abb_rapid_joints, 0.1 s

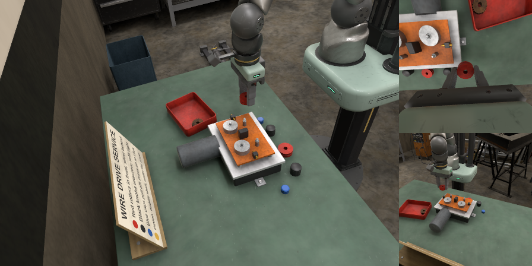R joints 3 21 27 114 -13 48 30, 462 154 102, 0 0 -100, 3 -100 0, 39. Torso joints 505. Camera 727 765 648, -13 -69 -71, -95 30 -12
MoveAbsJ [2.9,20.9,27.5,113.8,-13.1,48.2,30.2], vmax, fine, tool0;
g_MoveTo 39.2;
Set_torso [505.0];

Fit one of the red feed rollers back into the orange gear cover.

MoveAbsJ [-1.2,23.6,27.9,106.1,-13.8,53.6,32.3], vmax, fine, tool0;
g_MoveTo 0.0;
